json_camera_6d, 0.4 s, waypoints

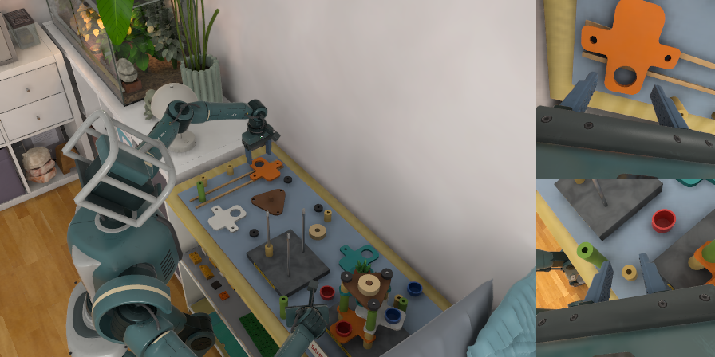R 100 366 1650, -2 4 100, 100 -7 3, 39. L -34 -84 2183, 3 73 68, -79 43 -43, 76. Base. Camera 1480, -3 -73 -68
{"right": {"position": [0.100, 0.366, 1.650], "rotation": [-0.071, -0.997, 0.041, 0.997, -0.070, 0.026], "gripper": 0.039}, "left": {"position": [-0.034, -0.084, 2.183], "rotation": [0.612, 0.524, -0.593, -0.791, 0.433, -0.433], "gripper": 0.076}, "base": [0.000, 0.000, 0.000]}

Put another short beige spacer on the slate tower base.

{"right": {"position": [0.101, 0.399, 1.680], "rotation": [-0.071, -0.997, 0.041, 0.997, -0.070, 0.026], "gripper": 0.039}, "left": {"position": [-0.034, -0.083, 2.182], "rotation": [0.611, 0.524, -0.594, -0.791, 0.434, -0.432], "gripper": 0.076}, "base": [0.000, 0.000, 0.000]}
